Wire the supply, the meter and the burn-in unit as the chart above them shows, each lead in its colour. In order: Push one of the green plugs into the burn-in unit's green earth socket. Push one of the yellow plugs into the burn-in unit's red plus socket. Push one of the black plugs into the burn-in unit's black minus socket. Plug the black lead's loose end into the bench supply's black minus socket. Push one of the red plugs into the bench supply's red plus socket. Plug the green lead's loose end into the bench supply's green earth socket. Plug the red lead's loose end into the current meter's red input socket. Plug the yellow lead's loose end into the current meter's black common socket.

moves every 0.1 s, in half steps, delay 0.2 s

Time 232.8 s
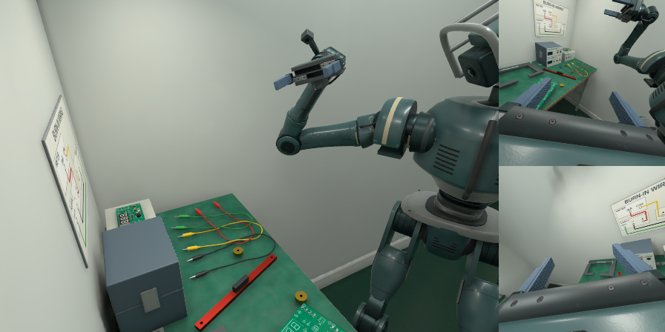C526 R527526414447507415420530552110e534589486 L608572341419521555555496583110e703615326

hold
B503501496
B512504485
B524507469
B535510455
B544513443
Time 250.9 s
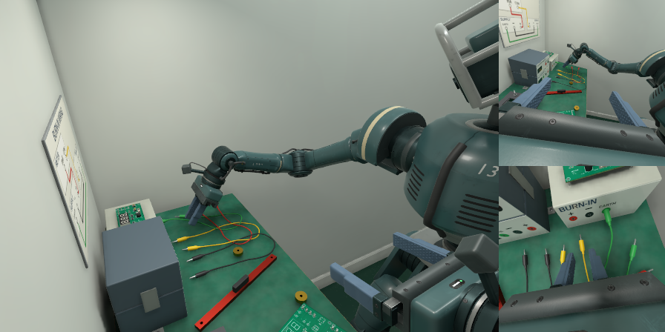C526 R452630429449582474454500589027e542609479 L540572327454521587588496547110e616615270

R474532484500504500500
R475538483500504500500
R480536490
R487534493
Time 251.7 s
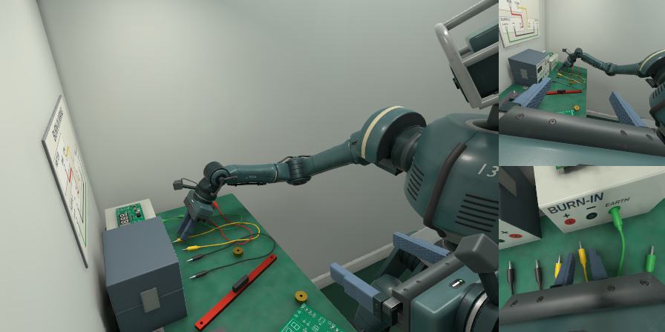C526 R445642425448582475457500590027e539613472 L540572327454521587588496547110e616615270

hold
R500502500500500500500
hold
hold
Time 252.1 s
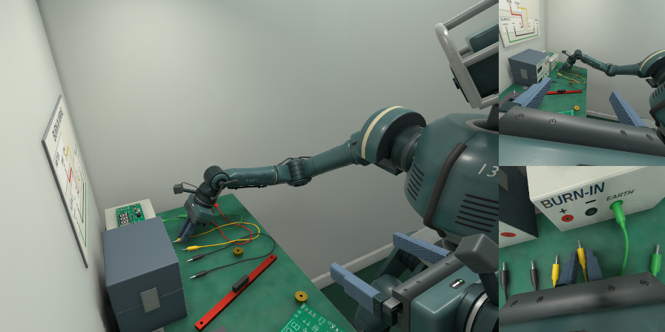C526 R445644425448582476457500590013e539614472 L540572327454521587588496547110e616615270

hold
R500488500500498500500
R499474499
R497456494500496500500
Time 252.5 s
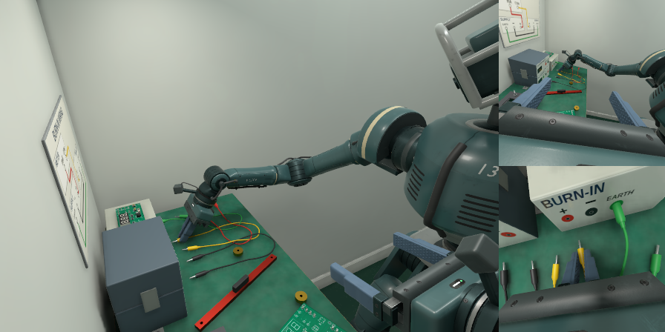C526 R445644425448582475457500590010e539614472 L540572327454521587588496547110e616615270

R494452489500496500500
R487468488
R481490488
R486500492
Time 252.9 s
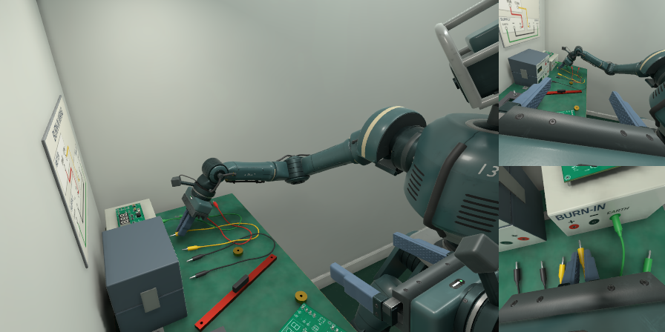C526 R444636424449582474455500589010e537611472 L540572327454521587588496547110e616615270

hold
hold
hold
R499500499
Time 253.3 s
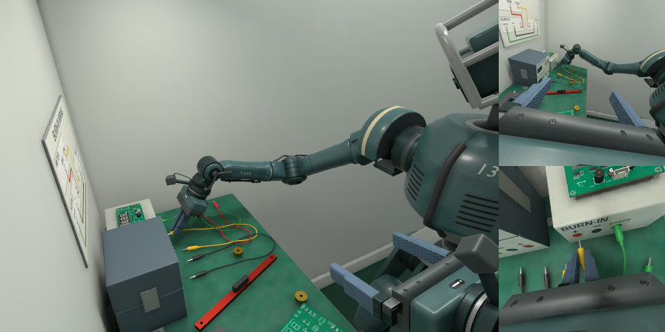C526 R442635422449582474455500589010e535610469 L540572327454521587588496547110e616615270

R496500496
R493500493
R491500495
R491500495
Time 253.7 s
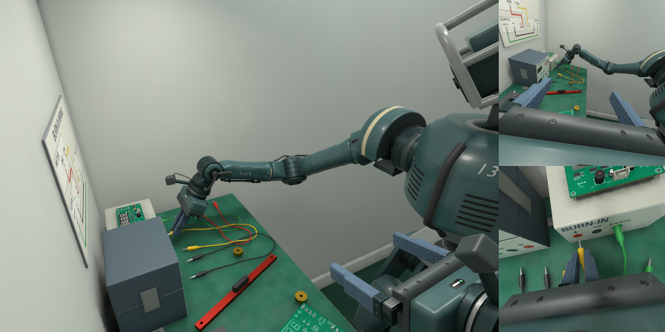C526 R441635422449582474455500589010e534610468 L540572327454521587588496547110e616615270

R491498495
R491500495
R491500495
R491500495
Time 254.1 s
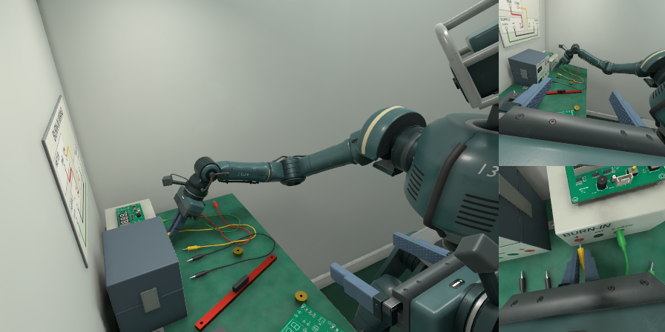C526 R439635420449582474455500589010e533610466 L540572327454521587588496547110e616615270

R490500496
R488500495
R487498493
R488498495
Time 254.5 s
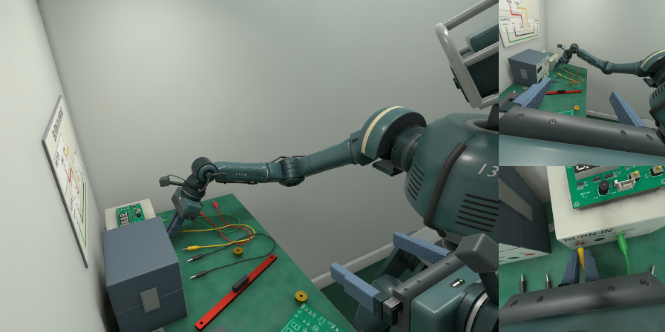C526 R438635420449582474455500589010e532609465 L540572328454521587588496547110e616615270

R487498493
R484496491
R484496491
R484494491
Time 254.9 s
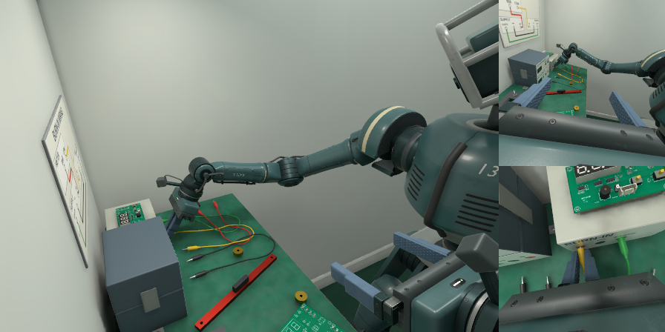C526 R437635419450583474455500589010e530609463 L540572328454521587588496547110e616615270

R483494489
hold
R486494492
R488496495e503508494
